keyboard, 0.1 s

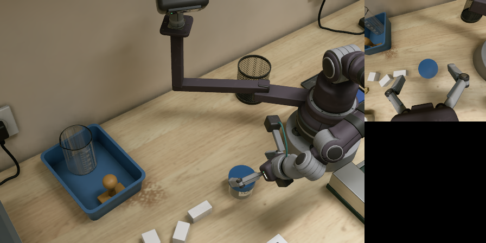R 130 848 618, -43 74 51, 76 0 65, 92. Camera 951, -1 75 66, 100 1 0

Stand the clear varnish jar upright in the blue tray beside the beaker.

> f1 s1
